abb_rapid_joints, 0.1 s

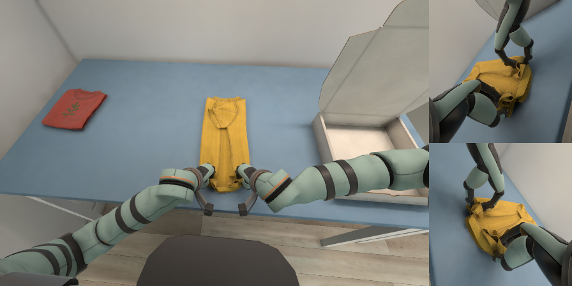R joints 65 45 -93 128 39 -84 112, 353 -57 14, 1 0 -100, 90 44 1, 6, tips 14 35 100, 18 51 103, 4 56 103. L joints 15 23 -45 128 34 -102 67, 345 54 14, 0 0 -100, -93 38 0, 4, tips 14 -36 100, 17 -52 103, 3 -55 103. Torso joints 257. Base. Head 5 50. Camera 125 7 572, 55 6 -83, 9 -100 -1
T_ROB_R: MoveAbsJ [64.5,45.3,-93.0,128.3,39.2,-84.3,111.6], vmax, fine, tool0;
T_ROB_R: g_MoveTo 5.8;
T_ROB_R: Set_thumb [13.9,35.2,100.1];
T_ROB_R: Set_index [17.9,51.4,103.1];
T_ROB_R: Set_middle [3.6,55.9,103.2];
T_ROB_L: MoveAbsJ [15.2,22.9,-45.4,128.0,33.7,-102.4,66.9], vmax, fine, tool0;
T_ROB_L: g_MoveTo 4.2;
T_ROB_L: Set_thumb [14.1,-36.3,100.1];
T_ROB_L: Set_index [17.3,-51.7,103.3];
T_ROB_L: Set_middle [3.5,-54.6,103.1];
Set_torso [257.4];
Set_base [0.0,0.0,0.0];
Set_head [5.0,50.0];

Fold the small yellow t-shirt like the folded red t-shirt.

T_ROB_R: MoveAbsJ [64.5,45.2,-93.1,128.2,39.4,-84.2,111.6], vmax, fine, tool0;
T_ROB_R: g_MoveTo 3.1;
T_ROB_R: Set_thumb [13.9,34.4,101.7];
T_ROB_R: Set_index [17.4,49.4,103.6];
T_ROB_R: Set_middle [3.5,54.5,104.4];
T_ROB_L: MoveAbsJ [15.2,23.0,-45.4,127.9,33.8,-102.3,66.9], vmax, fine, tool0;
T_ROB_L: g_MoveTo 6.8;
T_ROB_L: Set_thumb [13.1,-32.2,102.1];
T_ROB_L: Set_middle [3.5,-54.6,104.1];
Set_base [-0.1,0.2,0.0];
Set_head [5.1,49.9];
